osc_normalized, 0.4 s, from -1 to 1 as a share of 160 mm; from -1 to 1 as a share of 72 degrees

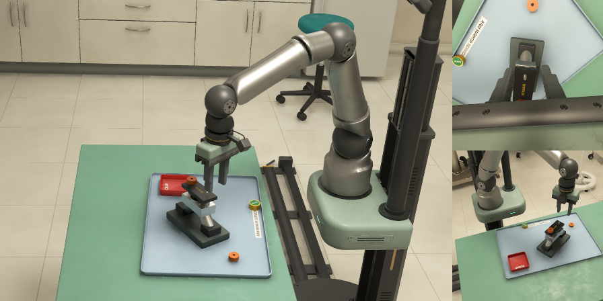R 471 293 182, 0 0 -100, 74 67 0, 41. Camera 662 1833 1106, -12 -87 -47, -99 10 6

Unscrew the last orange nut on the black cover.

[0.131, -0.226, 0.001, 0.003, 0.001, -0.650, 0.21]
